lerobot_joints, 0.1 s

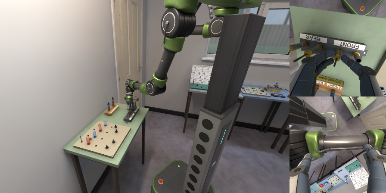R joints 3 81 130 2 110 -1, 250 -232 1642, 0 0 -100, 100 0 0, 126, tips 0 -75 146, 12 74 147, -12 74 147. L joints -5 15 68 -23 -103 -48, 526 212 905, 10 -12 -99, -61 78 -16, 16, tips 0 17 145, 12 -16 146, -12 -16 147. Torso joints 833. Base. Camera -365 775 1537, 70 -57 -43, -63 -78 2
{"right_j1.pos": 2.7, "right_j2.pos": 80.7, "right_j3.pos": 129.7, "right_j4.pos": 1.8, "right_j5.pos": 109.7, "right_j6.pos": -1.4, "right_grip.pos": 100, "right_thumb_x.pos": 0.0, "right_thumb_y.pos": -74.8, "right_thumb_z.pos": 145.6, "right_index_x.pos": 11.5, "right_index_y.pos": 73.6, "right_index_z.pos": 146.7, "right_middle_x.pos": -11.5, "right_middle_y.pos": 73.6, "right_middle_z.pos": 146.7, "left_j1.pos": -4.6, "left_j2.pos": 14.5, "left_j3.pos": 67.8, "left_j4.pos": -23.2, "left_j5.pos": -103.0, "left_j6.pos": -48.3, "left_grip.pos": 13, "left_thumb_x.pos": 0.0, "left_thumb_y.pos": 17.1, "left_thumb_z.pos": 144.9, "left_index_x.pos": 11.5, "left_index_y.pos": -16.0, "left_index_z.pos": 146.4, "left_middle_x.pos": -11.5, "left_middle_y.pos": -16.1, "left_middle_z.pos": 146.6, "t1.pos": 832.7, "forward.pos": 0.0, "left.pos": 0.0, "turn_left.pos": 0.0}

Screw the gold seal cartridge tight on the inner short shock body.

{"right_j1.pos": 2.6, "right_j2.pos": 80.7, "right_j3.pos": 129.7, "right_j4.pos": 1.8, "right_j5.pos": 109.6, "right_j6.pos": -1.4, "right_grip.pos": 100, "right_thumb_x.pos": 0.0, "right_thumb_y.pos": -74.8, "right_thumb_z.pos": 145.6, "right_index_x.pos": 11.5, "right_index_y.pos": 73.6, "right_index_z.pos": 146.8, "right_middle_x.pos": -11.5, "right_middle_y.pos": 73.6, "right_middle_z.pos": 146.8, "left_j1.pos": -2.3, "left_j2.pos": 16.8, "left_j3.pos": 64.7, "left_j4.pos": -7.6, "left_j5.pos": -111.7, "left_j6.pos": -14.5, "left_grip.pos": 12, "left_thumb_x.pos": 0.0, "left_thumb_y.pos": 16.9, "left_thumb_z.pos": 144.9, "left_index_x.pos": 11.5, "left_index_y.pos": -16.1, "left_index_z.pos": 146.4, "left_middle_x.pos": -11.5, "left_middle_y.pos": -16.2, "left_middle_z.pos": 146.5, "t1.pos": 832.7, "forward.pos": 0.0, "left.pos": -0.1, "turn_left.pos": 0.0}
